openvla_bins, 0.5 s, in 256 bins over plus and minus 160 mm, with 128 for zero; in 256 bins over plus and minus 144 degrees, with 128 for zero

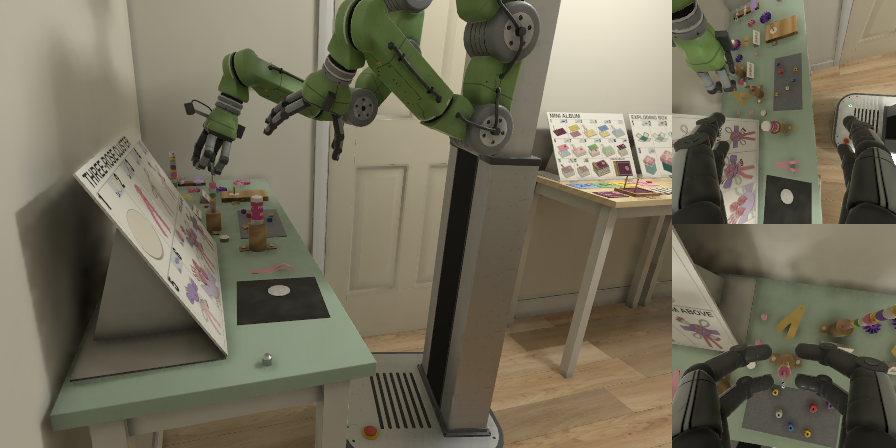R -311 -124 1003, -40 91 12, -45 -31 84, 22, tips 18 -19 130, 18 19 131, -18 19 130, -18 -19 130. L -66 -179 880, -44 61 65, 90 28 34, 126, tips 18 74 147, 18 -74 147, -18 -74 147, -18 74 147. Base. Camera 378, 4 -94 -33

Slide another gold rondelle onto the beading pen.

160 107 150 129 127 127 44 128 128 128 128 128 128 128 128 128 128 128 128 128 128 128 128 128 128 255 128 128 128 128 128 128 128 128 128 128 128 128 128 128 128
